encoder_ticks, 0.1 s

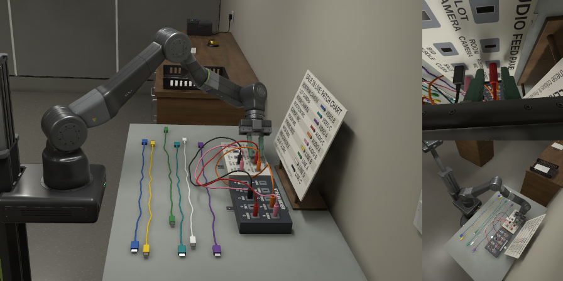R joints -26 63 55 -34 82 127, 690 108 930, 0 -61 -79, 100 0 -1, 25. Torso joints 475. Base. Camera 369 -1478 1664, 9 91 -39, 100 -8 6
1754,2770,2675,1663,2979,3489,25,475,0,0,2048

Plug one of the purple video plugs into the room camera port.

1752,2730,2649,1720,3000,3450,25,475,0,0,2048
